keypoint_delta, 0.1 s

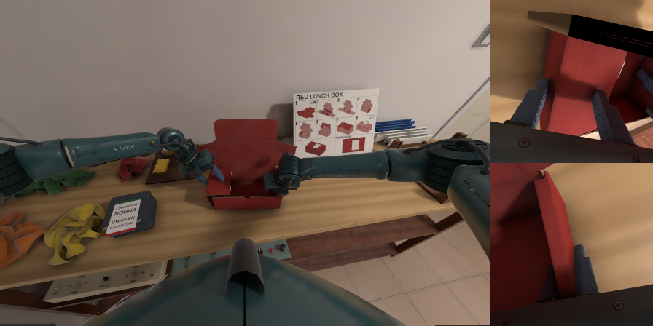R 121 514 388, -1 93 37, 100 0 2, 9. L -110 452 381, 47 88 2, 88 -47 2, 52. Base. Head 0 44. Camera 1337, 0 69 72, 100 0 0

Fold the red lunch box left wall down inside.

R501513501504500500495500500 L528507502471523498471503498 B500500500
